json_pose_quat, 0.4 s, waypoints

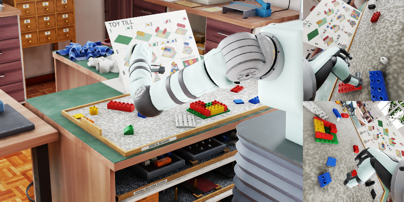R 465 -226 92, 0 0 -100, 80 60 0, 29, tips 13 11 91, 13 68 91, 5 36 62. L 603 148 65, 0 -1 -100, -80 60 0, 29, tips 13 -11 91, 13 -69 91, 5 -36 62. Camera -785 1135 723, 75 -55 -37, -59 -81 1
{"right": {"position": [0.465, -0.226, 0.092], "rotation": [0.002, -0.445, -0.896, 0.000], "gripper": 0.029, "thumb": [0.013, 0.011, 0.091], "index": [0.013, 0.068, 0.091], "middle": [0.005, 0.036, 0.062]}, "left": {"position": [0.603, 0.148, 0.065], "rotation": [0.003, 0.445, -0.896, 0.004], "gripper": 0.029, "thumb": [0.013, -0.011, 0.091], "index": [0.013, -0.069, 0.091], "middle": [0.005, -0.036, 0.062]}}

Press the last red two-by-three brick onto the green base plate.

{"right": {"position": [0.545, -0.170, 0.071], "rotation": [-0.001, -0.632, -0.775, -0.002], "thumb": [0.013, 0.010, 0.090]}, "left": {"position": [0.643, 0.209, 0.045], "rotation": [-0.001, 0.311, -0.950, -0.001], "index": [0.013, -0.068, 0.091]}}
